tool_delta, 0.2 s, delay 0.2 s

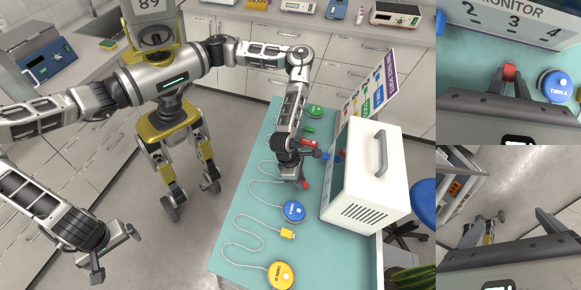R -293 649 140, 0 100 0, -80 0 -60, 110. L 278 711 377, 47 86 -19, -38 0 -92, 25. Base. Camera 731, -2 79 61, 100 2 0

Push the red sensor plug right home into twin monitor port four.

R500500500 L518521468500500500475 B500500500
